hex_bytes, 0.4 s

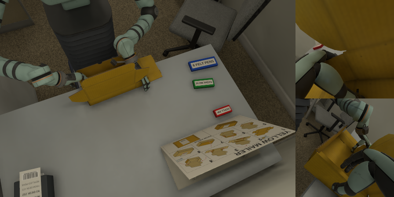R -253 882 421, 6 100 3, 92 -7 38, 35, tips 12 15 104, 18 63 105, 4 63 105. L 7 939 452, -4 92 -39, -84 18 52, 81, tips 15 7 103, 18 -90 104, 3 -90 105. Base. Camera 1760, 6 93 38, 100 -6 0

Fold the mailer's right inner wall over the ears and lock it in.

7DB7257C774C8047F5913800800800800800800800800800800800800800800800000800800800800800800800800800800800800
